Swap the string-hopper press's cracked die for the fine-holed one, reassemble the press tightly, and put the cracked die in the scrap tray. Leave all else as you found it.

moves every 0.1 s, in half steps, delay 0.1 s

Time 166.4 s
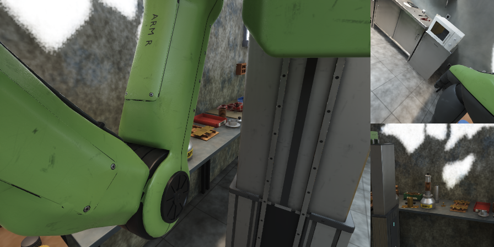C520 R462527237500600500458500409071t515488623i515604624m506544574r490541566e493534301

B469499496
B456500490
B447501488
B440501489
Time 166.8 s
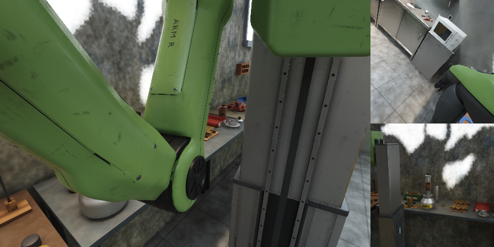C520 R471527251500600500459500409071t515488623i515604624m506544574r490541566e501534315

B436501492
B435501493
B438502493
B444502494
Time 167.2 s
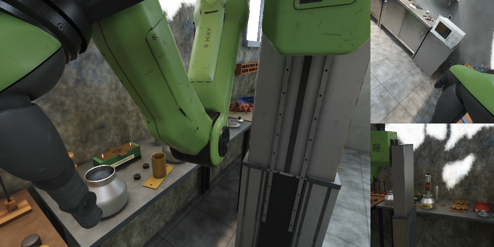C520 R483527275500600500458500409071t515488623i515604624m506544574r490541566e514534339

B452502496
B463502498
B477502499
B490502500
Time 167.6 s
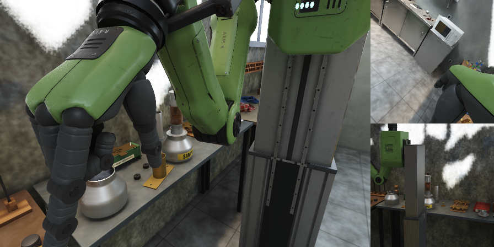C520 R490526291500600500457500410071t515488623i515604624m506544574r490541566e521534352

B499502498
B501502491
B501502482
B500502472
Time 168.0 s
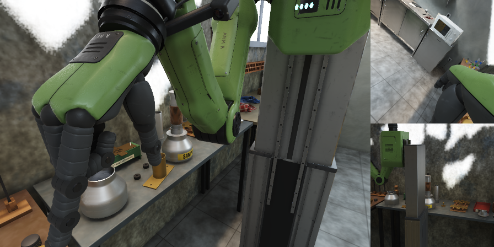C520 R488527292500600500455500410071t515488623i515604624m506544574r490541566e521534354

B500502464
B499502456
R498500499500500500500 B500502448
B500502442
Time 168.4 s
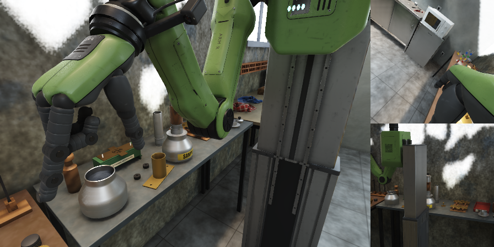C520 R477527306500600500444500417071t515488623i515604624m506544574r490541566e518534363

R499500502 B500502435
B500502430
B500502426
B500502422
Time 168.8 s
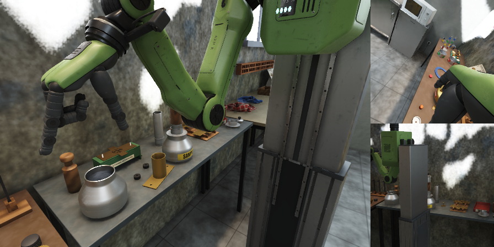C520 R465527326500600500431500428071t515488623i515604624m506544574r490541566e515534373

R500500500 B501502418
B501502416
B501502415
B501502413
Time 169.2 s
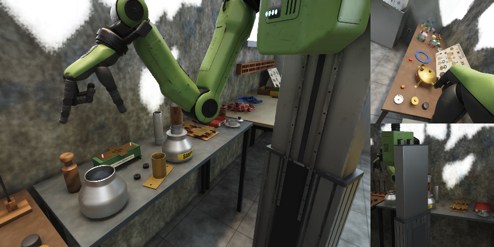C520 R455527355500600500415500447071t515488623i515604624m506544574r490541566e515534390

B501502414
B501502415
B501502417
B501502419
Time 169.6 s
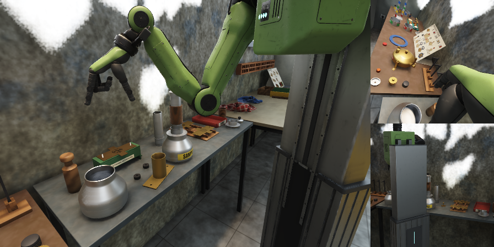C520 R452527388500600500405500469071t515488623i515604624m506544574r490541566e518534407

B500502424
B500502428
B501502434
B501502440
